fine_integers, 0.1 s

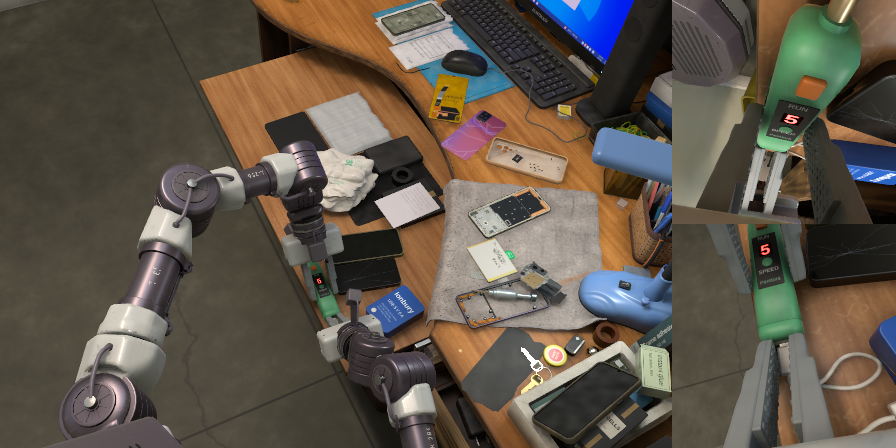R 489 321 673, 15 74 -66, 98 -20 0, 11. L 501 376 677, -12 -55 -83, 98 -20 0, 34. Camera 146 -228 1833, 32 51 -80, 84 -54 0
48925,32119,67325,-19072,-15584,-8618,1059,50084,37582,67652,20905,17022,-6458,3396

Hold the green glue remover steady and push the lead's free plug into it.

48866,32820,67275,-18865,-15511,-8719,0,50016,36838,67407,21106,16643,-6710,1466
